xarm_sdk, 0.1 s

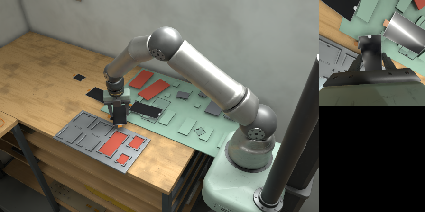R 612 -13 53, 0 0 -100, -82 -57 0, 59. Base. Camera -19 728 990, 36 -63 -69, -87 -49 -1
arm.set_servo_cartesian([611.8, -12.8, 52.5, 180.0, 0.1, -55.3])
arm.set_gripper_position(459)
base.move(0.0, 0.0, 0.0)

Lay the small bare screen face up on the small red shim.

arm.set_servo_cartesian([589.3, 41.4, 52.5, 180.0, 0.1, -71.3])
arm.set_gripper_position(428)
base.move(0.0, 0.1, 0.0)
